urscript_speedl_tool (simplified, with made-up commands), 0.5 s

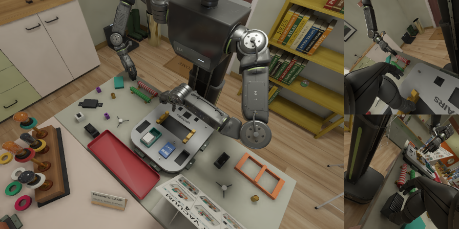R -223 758 852, 0 100 0, 61 0 -79, 53, tips 13 7 104, 20 73 105, 5 73 105, -8 34 55, -18 33 50. L 13 685 541, -1 100 0, 58 1 -82, 64, tips 13 -1 104, 20 -77 105, 6 -77 105, -8 -34 55, -18 -33 50. Base. Camera 813, 3 82 57, 100 -4 0

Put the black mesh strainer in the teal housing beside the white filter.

right: speedl(in_tool([0.000, 0.001, 0.006, 0.00, 0.00, 0.00]), a=5)
right: rq_move(165)
right: set_thumb([0.000, 0.011, 0.000])
right: set_index([0.000, -0.012, 0.000])
right: set_middle([0.000, -0.012, 0.000])
right: set_ring([0.000, 0.000, 0.000])
right: set_little([0.000, 0.000, 0.000])
left: speedl(in_tool([0.000, 0.000, 0.000, 0.00, 0.00, 0.00]), a=5)
left: rq_move(55)
left: set_thumb([0.000, 0.000, 0.000])
left: set_index([0.000, 0.000, 0.000])
left: set_middle([0.000, 0.000, 0.000])
left: set_ring([0.000, 0.000, 0.000])
left: set_little([0.000, 0.000, 0.000])
set_base([0.000, 0.000, 0.000])
